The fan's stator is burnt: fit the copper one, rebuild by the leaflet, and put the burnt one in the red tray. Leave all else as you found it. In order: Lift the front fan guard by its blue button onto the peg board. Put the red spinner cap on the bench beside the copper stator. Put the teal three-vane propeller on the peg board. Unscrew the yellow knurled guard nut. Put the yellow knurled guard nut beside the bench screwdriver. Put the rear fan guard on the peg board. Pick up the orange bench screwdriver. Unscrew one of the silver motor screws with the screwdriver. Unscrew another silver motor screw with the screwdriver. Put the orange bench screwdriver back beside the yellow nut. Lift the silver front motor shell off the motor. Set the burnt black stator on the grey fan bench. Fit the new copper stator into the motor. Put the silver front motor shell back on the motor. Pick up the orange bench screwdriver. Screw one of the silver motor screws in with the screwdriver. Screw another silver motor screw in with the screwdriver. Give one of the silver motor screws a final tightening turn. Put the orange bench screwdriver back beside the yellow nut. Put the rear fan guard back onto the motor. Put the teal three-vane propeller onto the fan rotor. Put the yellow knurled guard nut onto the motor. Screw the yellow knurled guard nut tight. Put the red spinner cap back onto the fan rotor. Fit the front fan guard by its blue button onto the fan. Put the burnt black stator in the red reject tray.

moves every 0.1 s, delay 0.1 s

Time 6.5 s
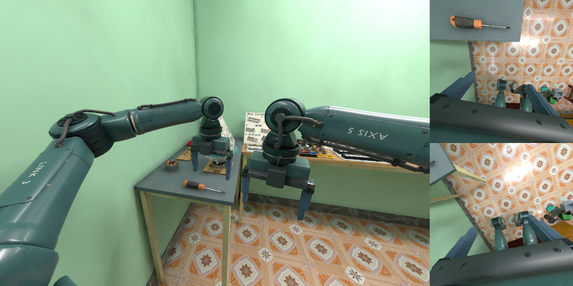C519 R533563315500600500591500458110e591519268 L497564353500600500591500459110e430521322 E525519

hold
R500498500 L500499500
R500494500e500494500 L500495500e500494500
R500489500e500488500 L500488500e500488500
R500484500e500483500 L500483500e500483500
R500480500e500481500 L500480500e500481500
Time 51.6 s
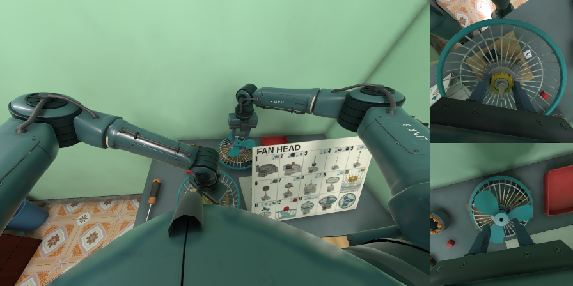C548 R527616362500600500600500508048e583544315 L495623295500600500422500562049e425540300 E492548

L500500500500475500490
L500500500500452500500e498506499
L500500500500442500500
L500500500500441500500
L500500500500441500500
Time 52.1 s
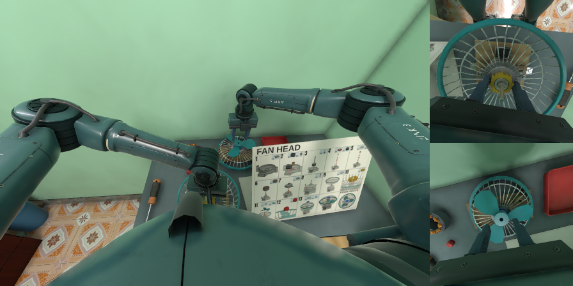C548 R527616362500600500600500508048e583544315 L495623295500600500401500484049e424544300 E492548

L500500500500442500500
L501500500500441500500e497509498
L501500500500441500500
L501500500500441500500
L501500500500441500500
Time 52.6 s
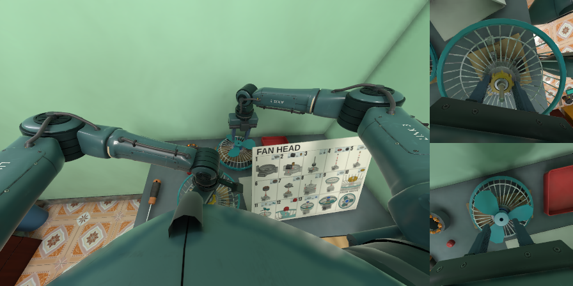C548 R527616362500600500600500508048e583544315 L495623295500600500460500408049e423549299 E492548

L501499500500441499500
L501499500500441499500e497512496
L501499501500441500500
L501499501500441500500
L501499501501440499500
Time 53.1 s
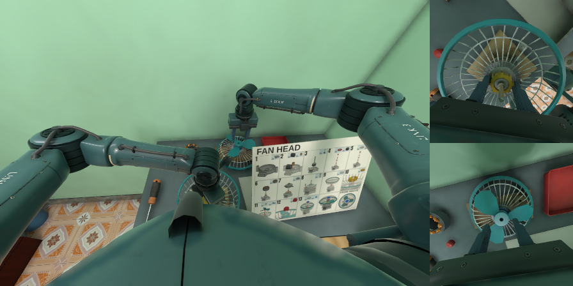C548 R527616362500600500600500508048e583544315 L495623295499600500565500424049e421557296 E492548

L501499501501441499500
L501499501500441499500e499514494
L501499501500441499500
L501499501500441499500
L501499501500441499500
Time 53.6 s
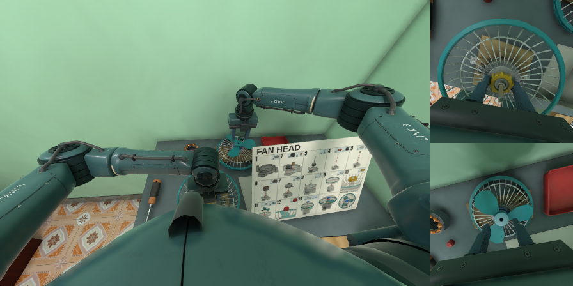C548 R527616362500600500600500508048e583544315 L495623295500600500596501526049e420566293 E492548

L501499501501441499500e501516492
L501499501501445499500
L501499501500465499500
hold
hold
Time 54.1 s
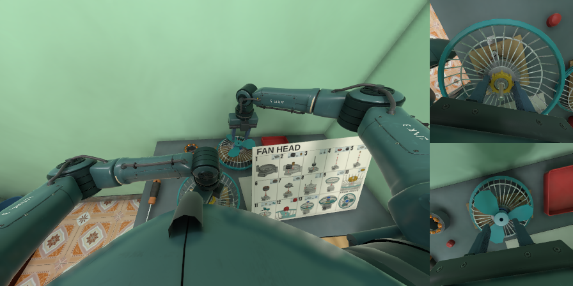C548 R527616362500600500600500508048e583544315 L495622295500600499543501591049e421575288 E492548

L501499501501500500500
hold
hold
L500500500500500500500
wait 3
L500500500500501500510
L500500500500500500509
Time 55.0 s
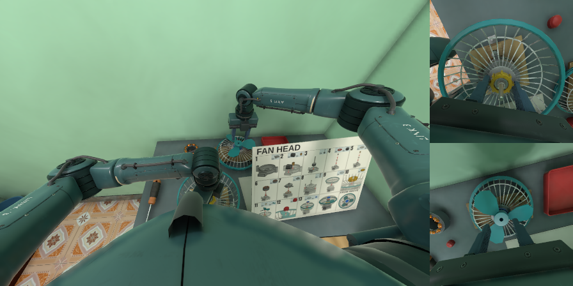C548 R527616362500600500600500508048e583544315 L495622295499600499542501591049e421575288 E492548

L500500500500500500500
hold
L500500500500502500500
L500500500501521500500
L501500501501544500500
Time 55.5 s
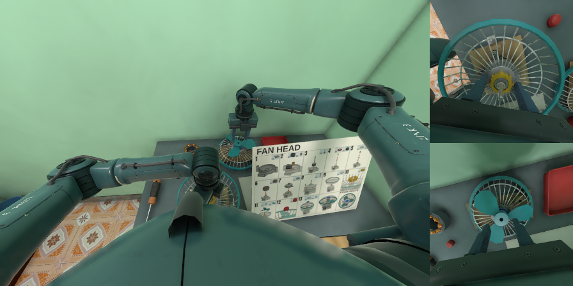C548 R527616362500600500600500508048e583544315 L495622295499600500554500584058e421574289 E492548

L501500501500556500500
L500500500499559500500e498480510
L499500500500559500500
L499499500500559500500
L500499499500560501500
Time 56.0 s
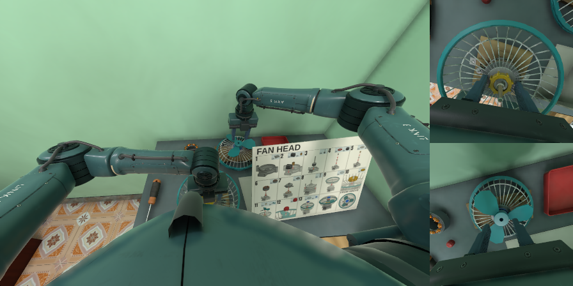C548 R527616362500600500600500508048e583544315 L495622295500600500600500503058e420566293 E492548

L500500500500559501500e502483507
L500500500500558500500
L500500500500559500500
L500500500500560500500
L500500500500558500500e502484505
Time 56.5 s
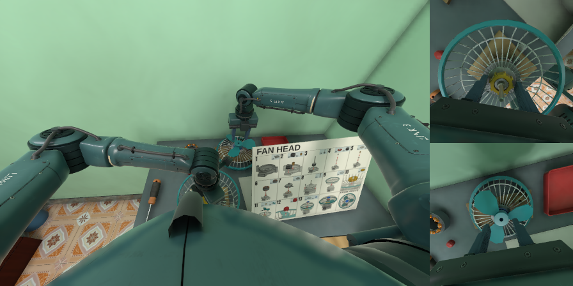C548 R527616362500600500600500508048e583544315 L495622295500600500545500411058e421557296 E492548

L500500500500559501500
L500500500500559501500
L500500500500558500500
L500500500500559500500
L500500500500558500500e506484504
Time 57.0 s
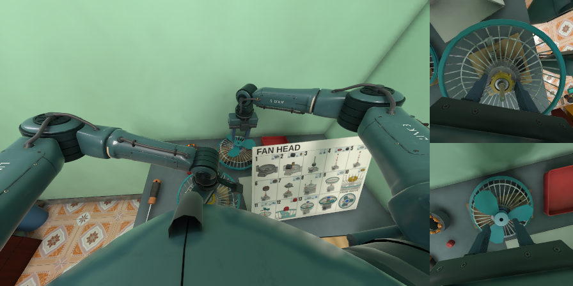C548 R527616362500600500600500508048e583544315 L495622295500600500430500428058e423549299 E492548

L500500500500558500500
L500500500500559500500
L500500500500559500500
L500500500500559500500
L500499500500557500500
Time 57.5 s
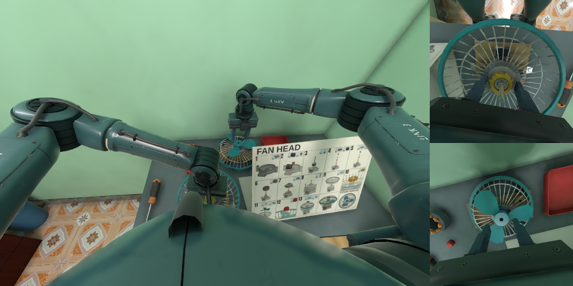C548 R527616362500600500600500508048e583544315 L495622295500600500402500520058e424543300 E492548

L500500500500539500500
L500500500500516500500
hold
hold
L500500500500499500460
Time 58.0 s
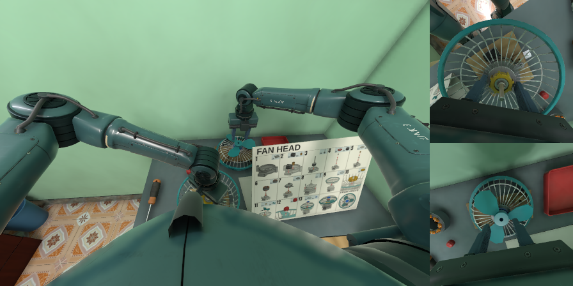C548 R527616362500600500600500508048e583544315 L495622295500600500422500562058e425540300 E492548

L500500500500500500460
L500500500500500500460
L500500500500500500490
L500500500500498500490
L500500500500480500490
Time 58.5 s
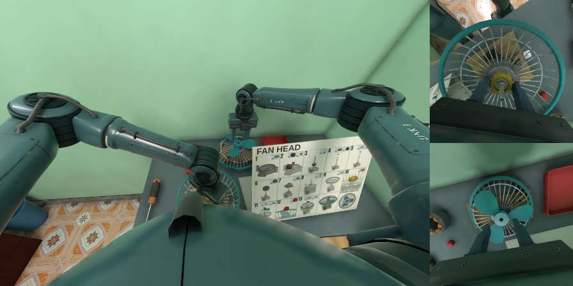C548 R527616362500600500600500508048e583544315 L495622295500600500421500562048e425540300 E492548

L500500500500456500500e499506499
L500500500500444500500
L500500500500442500500
L500500500500441500500
L500500500500441500500e498509498
